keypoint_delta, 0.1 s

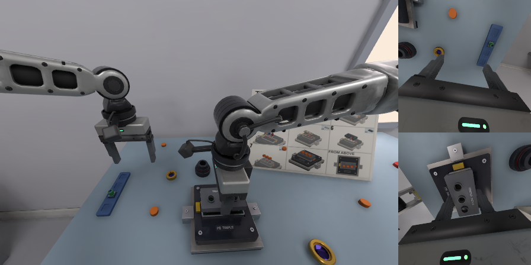R 57 299 194, 0 100 0, -5 0 100, 51. L -186 263 292, 0 100 0, -100 0 -5, 92. Base. Camera 385, 0 52 86, 100 0 0

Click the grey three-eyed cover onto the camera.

R500513500499500510501500490
